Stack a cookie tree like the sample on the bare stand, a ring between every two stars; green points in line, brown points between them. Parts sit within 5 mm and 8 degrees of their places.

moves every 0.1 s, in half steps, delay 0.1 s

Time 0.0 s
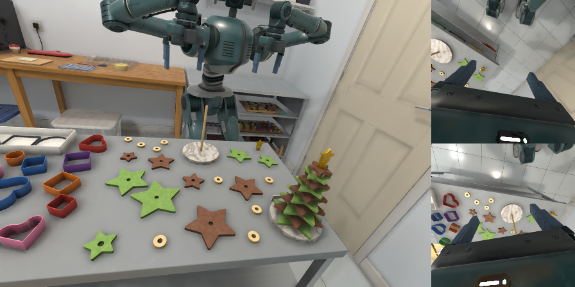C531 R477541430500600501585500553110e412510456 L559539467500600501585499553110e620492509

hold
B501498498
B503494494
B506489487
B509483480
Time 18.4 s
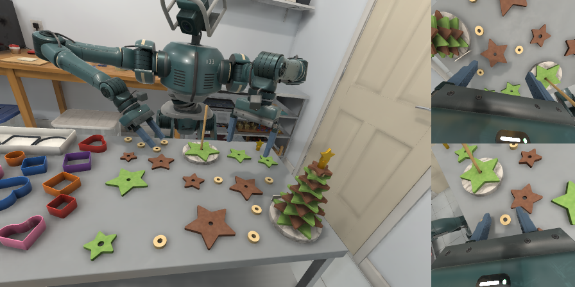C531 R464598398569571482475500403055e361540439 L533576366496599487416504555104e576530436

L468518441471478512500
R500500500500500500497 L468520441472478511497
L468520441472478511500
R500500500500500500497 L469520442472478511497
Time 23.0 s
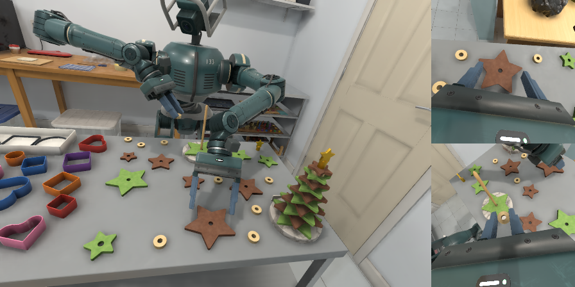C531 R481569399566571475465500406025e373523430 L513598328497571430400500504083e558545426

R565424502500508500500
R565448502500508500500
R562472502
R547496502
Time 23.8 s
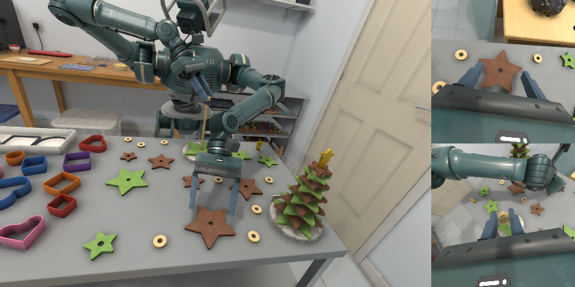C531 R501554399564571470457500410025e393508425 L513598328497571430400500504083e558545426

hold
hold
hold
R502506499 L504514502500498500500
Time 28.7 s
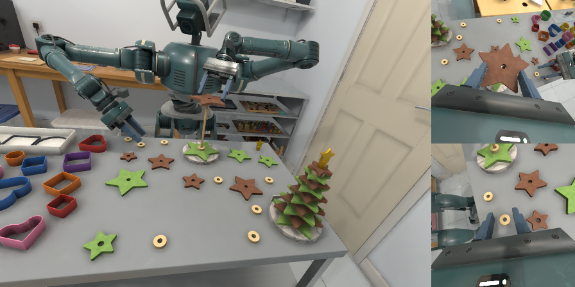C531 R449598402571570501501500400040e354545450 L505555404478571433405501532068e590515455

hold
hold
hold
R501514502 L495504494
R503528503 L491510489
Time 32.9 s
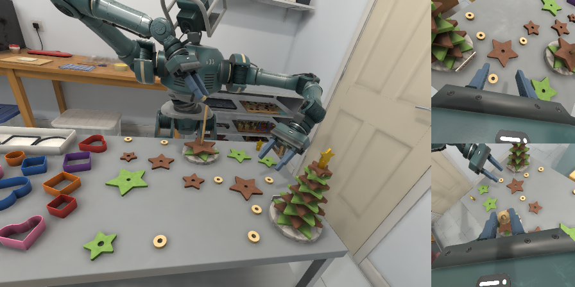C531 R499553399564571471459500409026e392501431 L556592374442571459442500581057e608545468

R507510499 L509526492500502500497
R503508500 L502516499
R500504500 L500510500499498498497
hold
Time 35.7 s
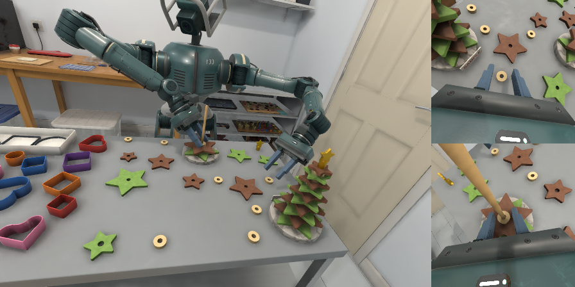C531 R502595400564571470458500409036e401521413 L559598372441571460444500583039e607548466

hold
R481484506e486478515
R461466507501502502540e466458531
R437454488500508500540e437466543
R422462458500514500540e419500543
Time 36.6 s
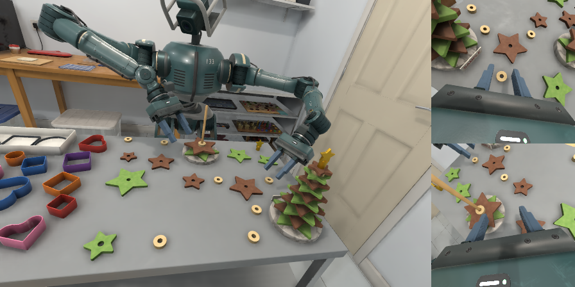C531 R483586389560571462447500415072e382521424 L559598372441571460444500583039e607548466

R435508405500522500500
R435510405500524500500
R438512406498524501500
R441518409498522501500e493528495
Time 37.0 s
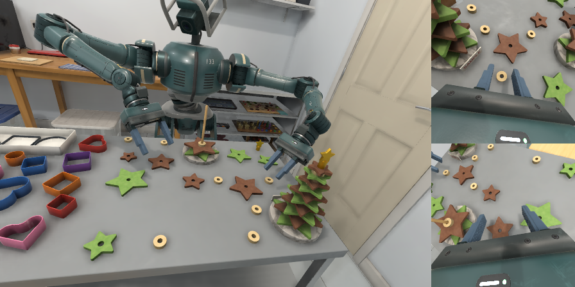C531 R469588369553571454434501425078e376527426 L559598372441571460444500583039e607548466

R449528425500516500500e498532491
R459536443500512500500
R478534468
R495528488
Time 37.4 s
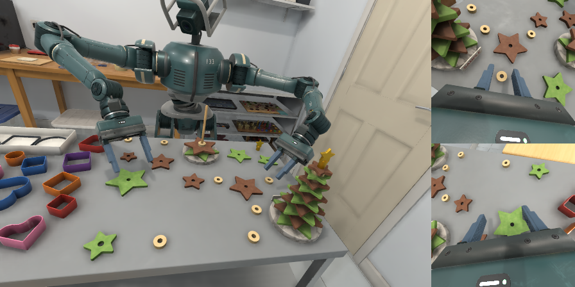C531 R458594353547571447425500434078e375533425 L559598372441571460444500583039e607548466

R500518497
R500512500
hold
hold
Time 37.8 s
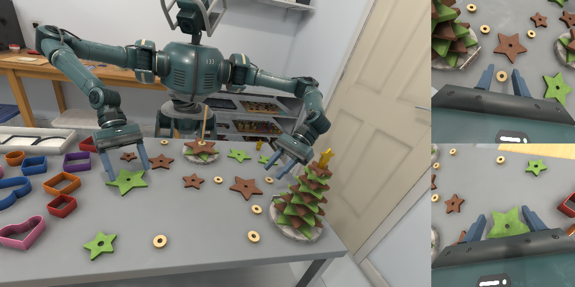C531 R457598351546571447424500434078e376535424 L559598372441571460444500583039e607548466

hold
R497514500500502500500
R496530498
R497536500
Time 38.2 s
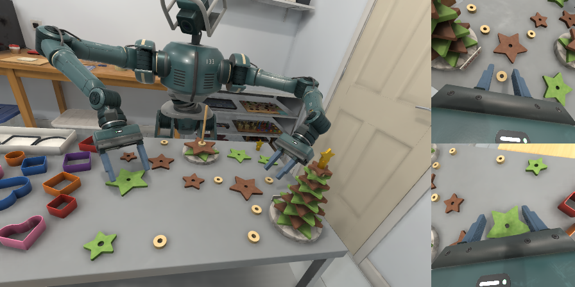C531 R457599352546571447424500435078e376535423 L559598372441571460444500583039e607548466

R500528500500500500497
R501518502
R500510500500500500497
hold
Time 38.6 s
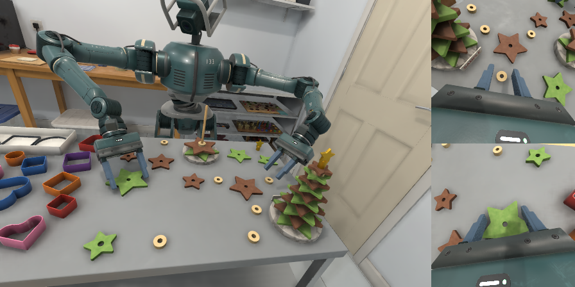C531 R457605352546571446424500435075e376538423 L559598372441571460444500583039e607548466

R500502500500500500497
hold
R500500500500500500497
hold
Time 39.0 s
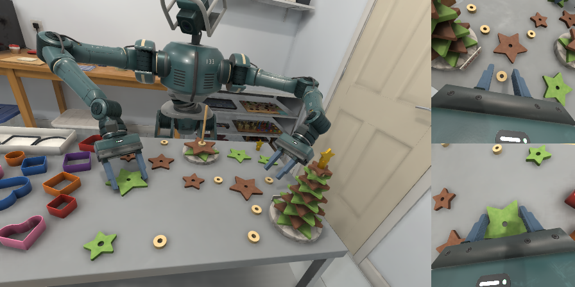C531 R457606352546571446424500435069e376539422 L559598372441571460444500583039e607548466

R500500500500500500497
hold
R500500500500500500497
hold
R500498500
R501476502500500500497e497486505
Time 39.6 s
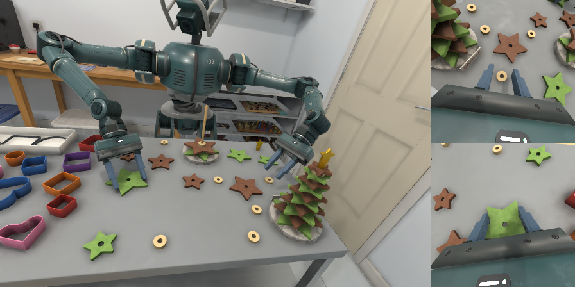C531 R457606352546571446424500435063e376539422 L559598372441571460444500583039e607548466

R505448506e495472510
R521426522500498500500e495464512
R538416536500494500500e501460510
R550416547500492500500e506458508
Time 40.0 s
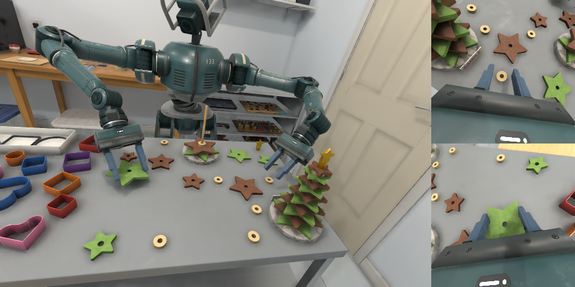C531 R458596353546571446424500435063e375534424 L559598372441571460444500583039e607548466

R557416551500490500500e512456505
R559422557500490500500
R559424557500490500500
R561428559500490500500
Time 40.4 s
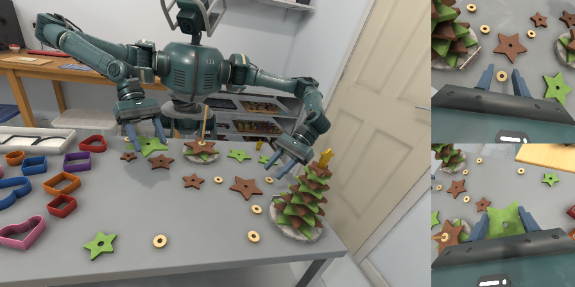C531 R470579364549571449429500430063e377525425 L559598372441571460444500583039e607548466

R561428559500490500500
R563428559500490500500e534452500
R565432560502490499500
R569440565502490499500
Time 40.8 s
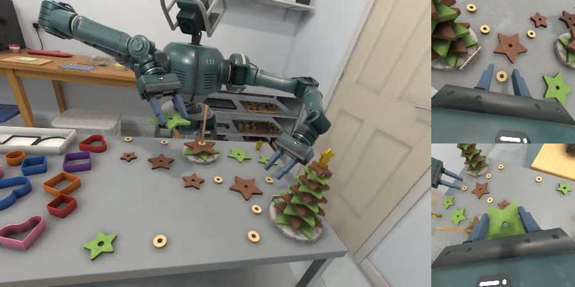C531 R482564376553571453434500425063e383517425 L559598372441571460444500583039e607548466

R571450568500492500500
R570468567500492500500
R566488562500492500500e553464497
R549502545
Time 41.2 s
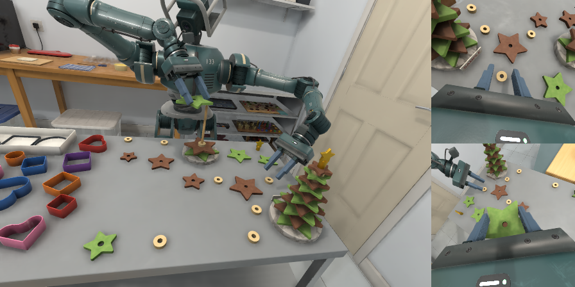C531 R497553390555571456438500421063e393508424 L559598372441571460444500583039e607548466

R532508528
R515510514
R505510506
R501508502
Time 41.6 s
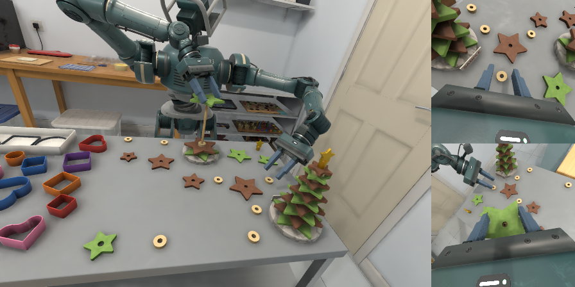C531 R504554397556571457440500420063e400504424 L559598372441571460444500583039e607548466

hold
R500502497
hold
hold
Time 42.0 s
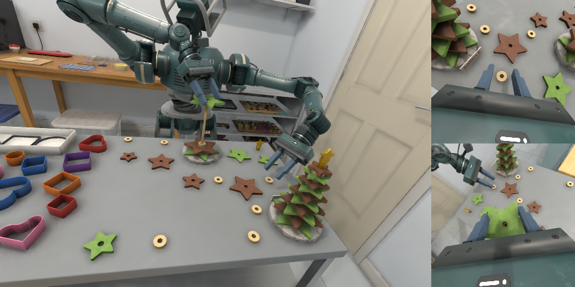C531 R505555397556571457440500420063e400505423 L559598372441571460444500583039e607548466

hold
R503504500 L498514501
R503510500 L497528503
R503514500 L497534503
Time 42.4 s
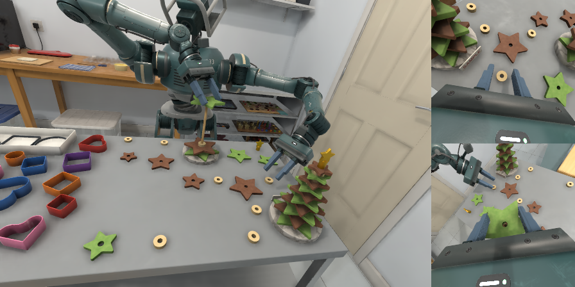C531 R505556397557571457440500420063e400505423 L559600372441571460444500583039e607548466

R502516499 L498528501
R500520500 L500520500
R500528500 L500512500500500500497
R500548500
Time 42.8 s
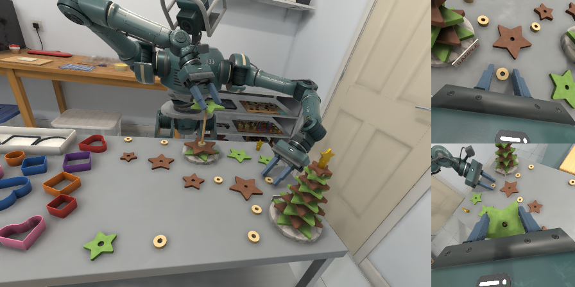C531 R505560397556571457440500420063e401506422 L559605372441571460444500583039e607551466

R500570500e512524480 L500502500500500500497
R500592500e515536471 L500502500500500500497
R500604500e519552463 L500500500500500500497
R500606500e517564462 L500500500500500500497
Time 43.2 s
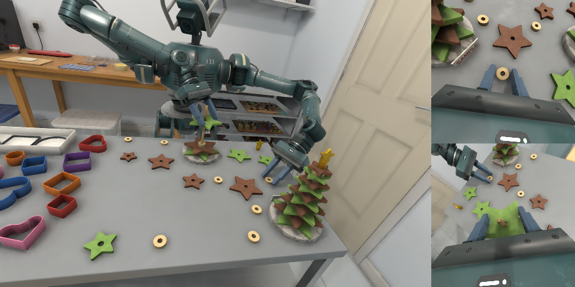C531 R505576397557571457440500420063e403511418 L559606372441571460444500583032e607551466

R500594500e514564467 L500500500500500500497
R500566500e510548478 L500500500500500500497
R500534500500500500510 L500500500500500500497
R500514500 L498500501500500500497
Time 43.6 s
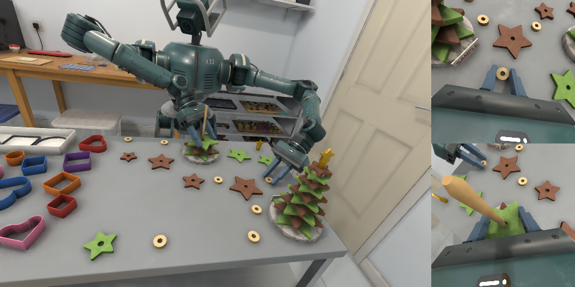C531 R505593397557571458440500420063e406523411 L559606372441571460444500583027e607551466

hold
L500500500500500500497
hold
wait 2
R485484510 L498474501
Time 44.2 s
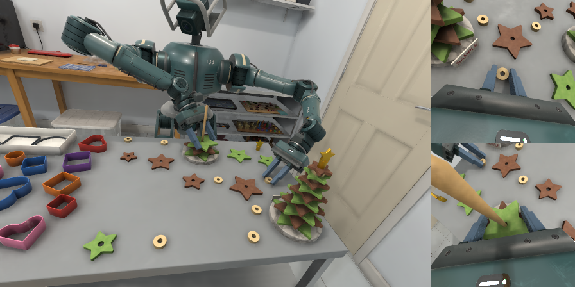C531 R505594397557571457440500420073e407525410 L558606372441571460444500583026e607551466

R467468520500498500497 L491448505
R441458527500492500500e429466537 L472424513e503462510
R420464526500482500500e401468556 L450420524500502500500
R404476524500476500500e384480573 L435420532500504500500
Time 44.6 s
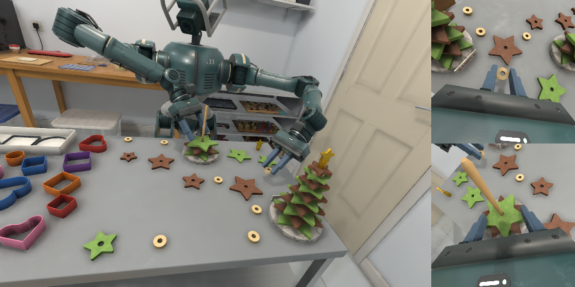C531 R497587401558571460443500418073e399521414 L555594374441571460444500583026e608547467

R401488519501472502500e377504581 L429426534
R405496512501472502497e387526580 L432436534500504500500
R410502508500474500497e400540580 L434440533
R413506509498474501497e407568579 L435442532
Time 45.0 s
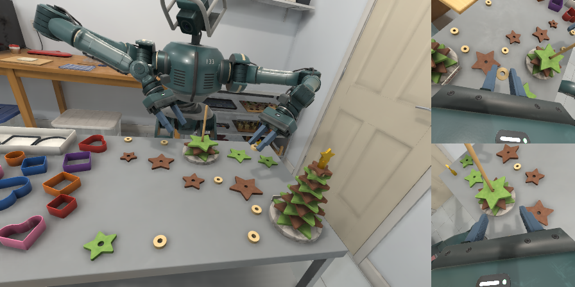C531 R477585405565571472460501408067e374521430 L541580381441571462446501584026e608539469

R413508509498472501497e416592580 L435442532501502502500
R409510507500472500497e431598582 L431440533501504502500
R401512508500470500497e445584586 L428436535500504500500
R400516509498468501497 L426436537500504500500
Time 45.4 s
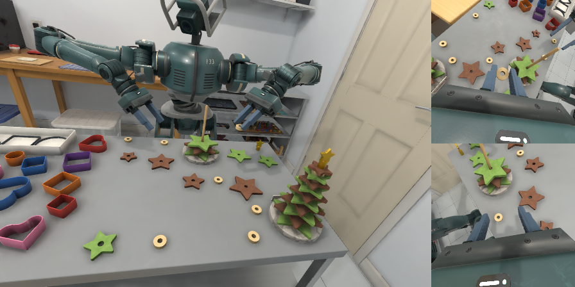C531 R458587406569570485478501402061e356538448 L526567388440571463448500585026e606533468

R398522510498468501497 L422436538500504500500
R410530508501472502497 L422444538500504500500
R434536506501482502497 L426460537
R460538503498490501497 L437480530501502502500
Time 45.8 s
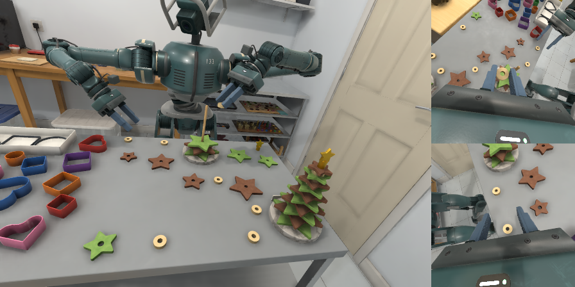C531 R439591409571570500499501400055e350549463 L510555396439571464449501586026e601524464

R480532501498496501497 L454498521
R494522500500498503497 L475508511
R500514500501500502497 L490510503
R502508499500500500497 L497508500
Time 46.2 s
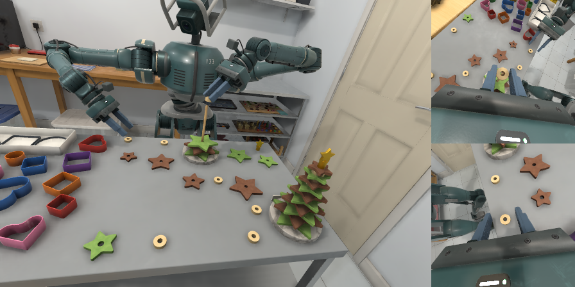C531 R435597409571571501502500400049e349550466 L502554399439571465450500587026e598520461

R500504500500500500497 L499506498
R500500500500500500497
R500500500500500500497
R500500500500500500497
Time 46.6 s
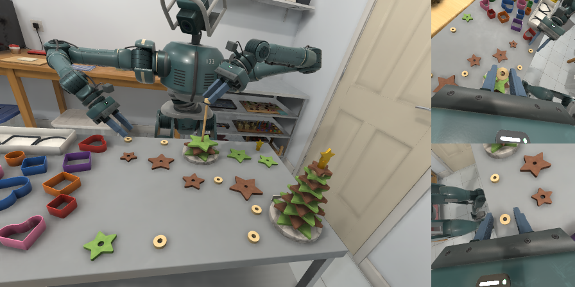C531 R435598409571571501502500400043e349550466 L502555399439571465450500587026e597520461

R500500500500500500497 L500500500
hold
L498502501
L496506501
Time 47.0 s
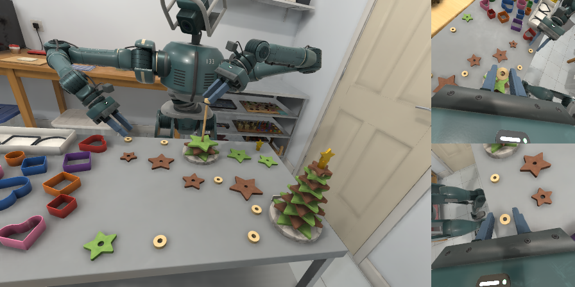C531 R435598409571571501502500400040e349550466 L502555399439571465450500587026e597520461

L493512501
L496516501
L498518501e498498501
L500522500
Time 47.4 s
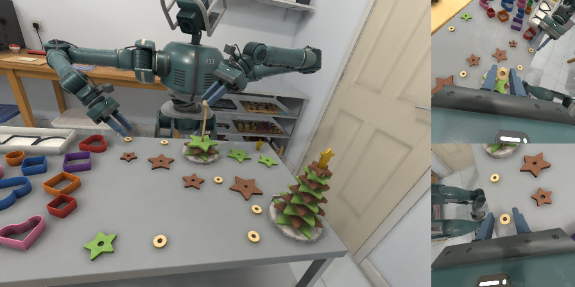C531 R435598409571571501502500400040e349550466 L501558399439571465450500587026e597520460

L500530500
L500552500
L500572500
L500590500
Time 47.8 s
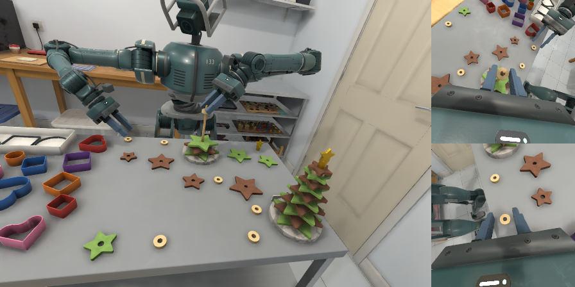C531 R435598409571571501502500400040e349551466 L501566399439571465450500587026e597522459

L502598499
L500598500e497526481
L500582500
L500552500
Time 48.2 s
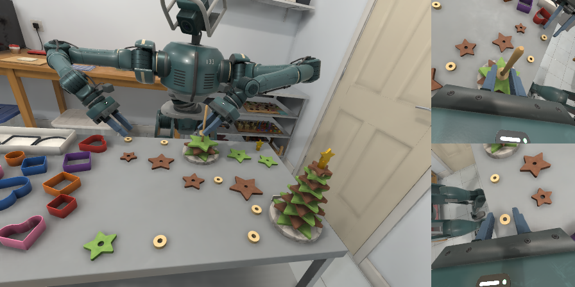C531 R435598409571571501502500400040e349551466 L501586399439571465450500587026e597528456

L500526500500500500510
hold
L500502500
hold
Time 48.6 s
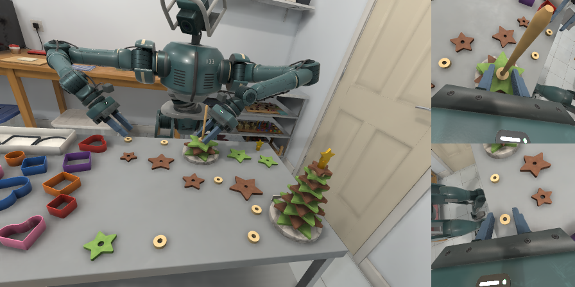C531 R435598409571571501502500400040e349551466 L501591399439571465450500587036e597531454

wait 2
L518482509
L537464513500498500537
L564456504500494500500
L582462485500488500500
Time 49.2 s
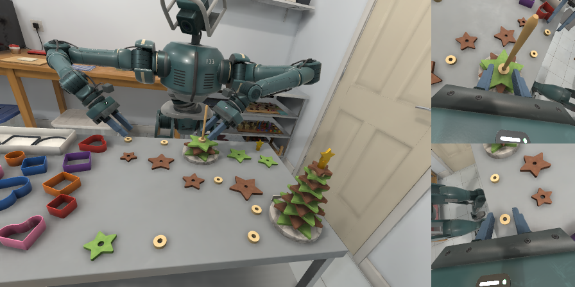C531 R435598409571570501502500400040e349551466 L506587401439571464449500586044e600530458

L591478462500484500500
L587498442500482500500e516510528
L580512427500482500500
L570514419499482498500
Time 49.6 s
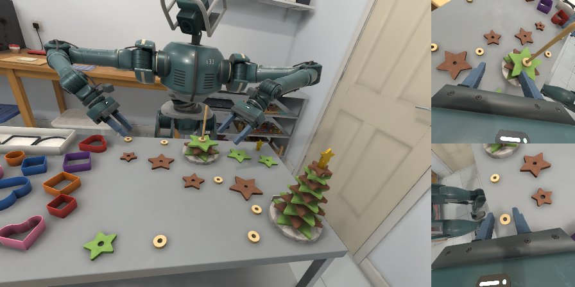C531 R435598409571571501502500400040e349551466 L524583392443571457440500580073e606533469

L558518411500480500500
L543518403500480500500
L525520397500480500500
L511524399499482498500
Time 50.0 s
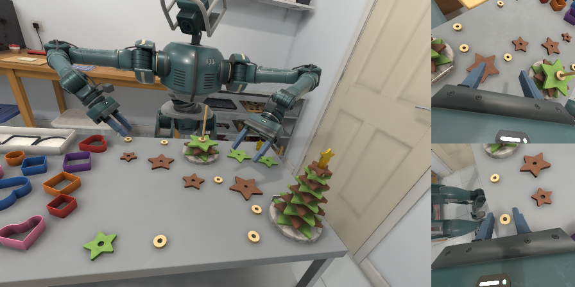C531 R435598409571571501502500400040e349551466 L535587373450571450429500571073e604535464

L502536419499486498500e461508442
L500544445500490500500e471510459
L501540473
L499528490
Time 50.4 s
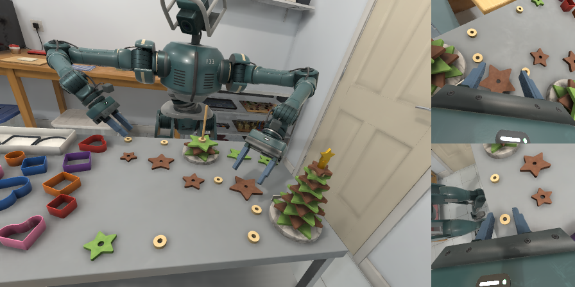C531 R435598409571571501502500400040e349551466 L536595358455571446423500564073e597538452

L499516498
L498510501
hold
L500502500
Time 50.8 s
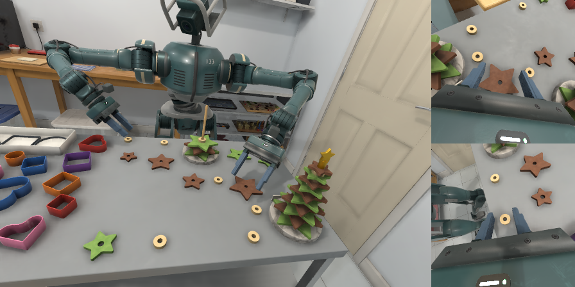C531 R435598409571571501502500400040e349551466 L536598358455571446423500564073e596539451

hold
hold
L498516501
L498530501
L501536502500498500500
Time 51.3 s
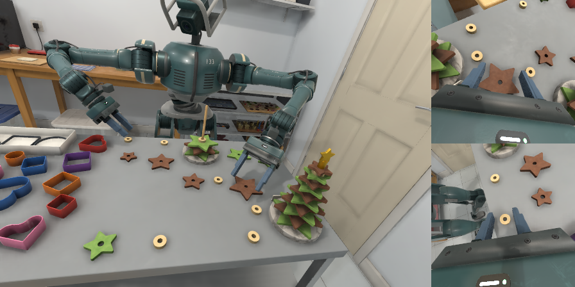C531 R435598409571571501502500400040e349551466 L536600358455571446423500564073e596540451

L502528499498498501497
L500518500
L500510500500500500497
hold
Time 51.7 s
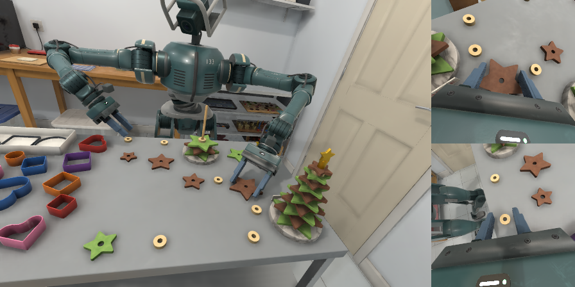C531 R435598409571571501502500400040e349551466 L536605358455570445423500564068e596543450

L500500500500500500497
hold
L500500500500500500497
hold
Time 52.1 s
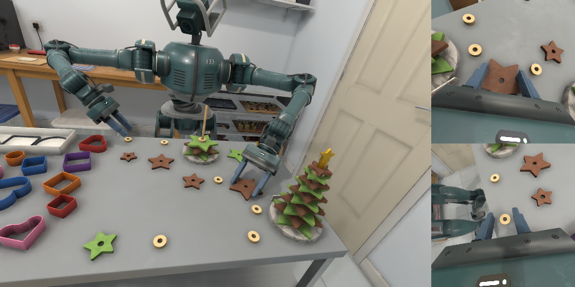C531 R435598409571571501502500400040e349551466 L536606358455570445423500564062e596543450

L500500500500500500497
hold
L500500500500500500497
hold
L500496500500500500497
L498476501
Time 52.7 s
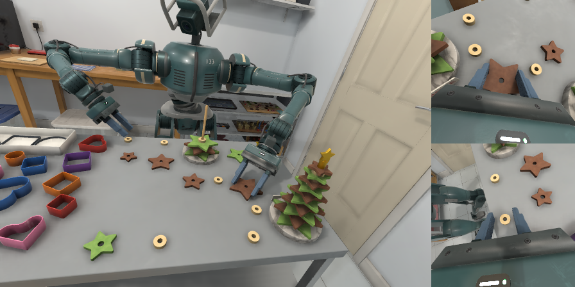C531 R435598409571571501502500400040e349551466 L536606358455571445423500564059e596543450

L495450504
L485426516499504498500
L472416532500508500500
L461414541500510500500
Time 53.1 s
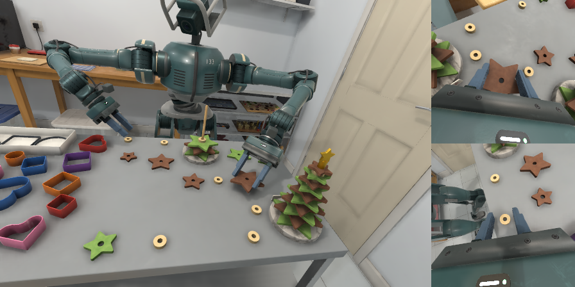C531 R435598409571571501502500400040e349551466 L535597359455570445423500564059e597539452

L458416546500512500500e503456519
L455418549500514500500
L453420550502512499500
L452422549502512499500
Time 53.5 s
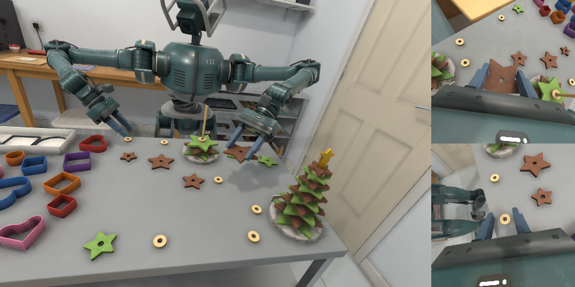C531 R435598409571570501502500400040e349551466 L526579368450570449429500570059e598530456

L451422550500512500500
L449426554500514500500
L446432557500514500500
L440442562500512500500e489462509
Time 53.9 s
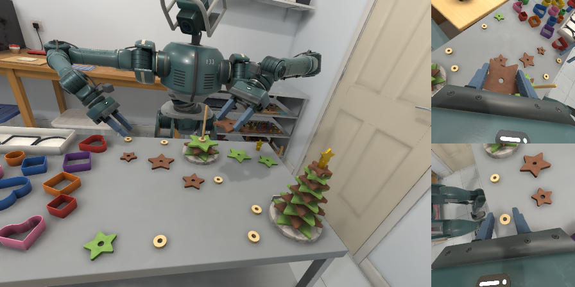C531 R435598409571571501502500400040e349551466 L516563379446571454435501576059e597523459

L440454565501512502500e487462509
L443474562501510502500e485470505
L450494553500508500500
L465504535
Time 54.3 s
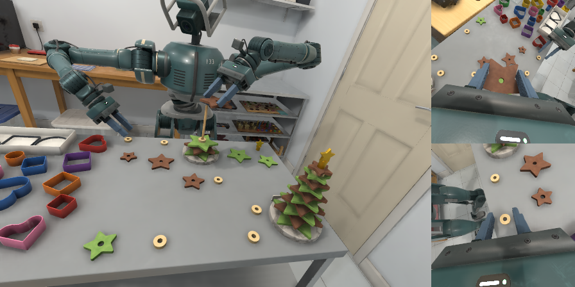C531 R435598409571571501502500400040e349551466 L504553392443571459442500581059e595515460

L480508520
L491510508
L496510501
hold
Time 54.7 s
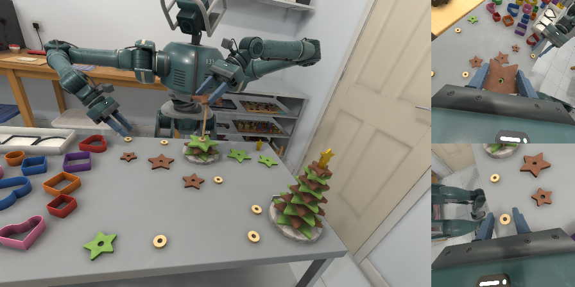C531 R435598409571571501502500400040e349551466 L499554397442571459443501582059e593513460

L500504500
hold
hold
hold
